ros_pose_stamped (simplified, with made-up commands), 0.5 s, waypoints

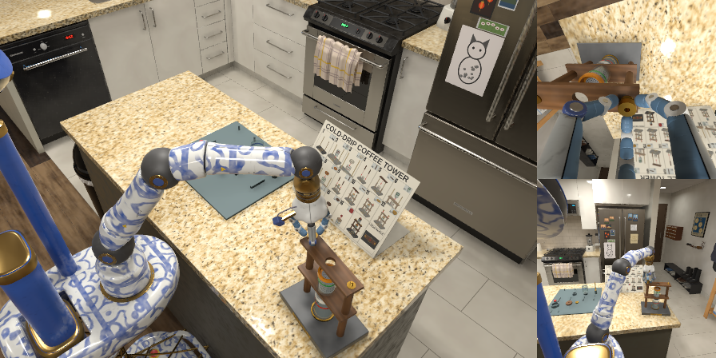R 454 -369 292, 9 -8 -99, 65 76 0, 29, tips 0 -22 146, 19 11 146, -21 12 147. Base. Camera -105 -838 1163, 48 55 -68, 75 -66 0
pose: {position: {x: 0.4543, y: -0.3694, z: 0.2922}, orientation: {x: 0.347, y: 0.936, z: -0.022, w: 0.056}}
gripper: {position: 0.0294}
thumb: {thumb_x: 0.0000, thumb_y: -0.0218, thumb_z: 0.1462}
index: {index_x: 0.0192, index_y: 0.0112, index_z: 0.1465}
middle: {middle_x: -0.0206, middle_y: 0.0125, middle_z: 0.1466}
base: {forward: 0.0000, left: 0.0000, turn_left: 0.000}

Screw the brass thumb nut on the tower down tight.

pose: {position: {x: 0.4555, y: -0.3695, z: 0.2924}, orientation: {x: 0.347, y: 0.937, z: -0.014, w: 0.036}}
gripper: {position: 0.0377}
thumb: {thumb_x: 0.0000, thumb_y: -0.0262, thumb_z: 0.1461}
index: {index_x: 0.0225, index_y: 0.0132, index_z: 0.1465}
middle: {middle_x: -0.0236, middle_y: 0.0135, middle_z: 0.1466}
base: {forward: 0.0001, left: -0.0004, turn_left: 0.000}
